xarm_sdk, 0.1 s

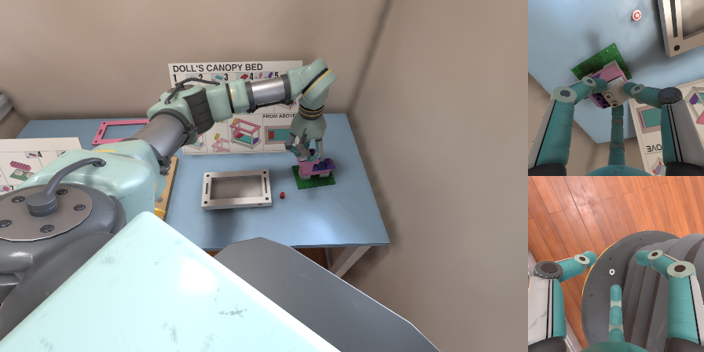R -93 -237 426, -54 12 -84, 23 97 -1, 60, tips 0 -38 147, 33 19 147, -33 19 147. L 557 214 907, 3 -3 -100, -69 72 -4, 29, tips 0 19 145, 22 -9 147, -22 -10 147. Base. Head 34 54. Camera 85 41 1459, 49 33 -81, 56 -83 0
right.set_servo_cartesian([-93.0, -237.0, 425.7, -179.3, -33.4, 166.6])
right.set_gripper_position(358)
right.move_thumb(0.0, -37.6, 146.8)
right.move_index(33.0, 19.0, 146.8)
right.move_middle(-33.0, 19.0, 146.8)
left.set_servo_cartesian([557.0, 214.2, 907.4, -177.6, 0.2, -136.0])
left.set_gripper_position(171)
left.move_thumb(0.0, 19.5, 144.7)
left.move_index(21.6, -9.4, 146.6)
left.move_middle(-21.8, -9.6, 146.9)
base.move(0.0, 0.0, 0.0)
head.move(34.0, 53.8)

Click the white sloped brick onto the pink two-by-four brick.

right.set_gripper_position(360)
right.move_thumb(0.0, -38.1, 146.7)
right.move_index(33.1, 18.6, 146.9)
right.move_middle(-33.1, 18.6, 146.9)
left.set_servo_cartesian([557.1, 214.1, 903.9, -177.6, 0.3, -136.0])
left.set_gripper_position(83)
left.move_index(14.9, -8.3, 144.3)
left.move_middle(-14.7, -9.0, 144.3)
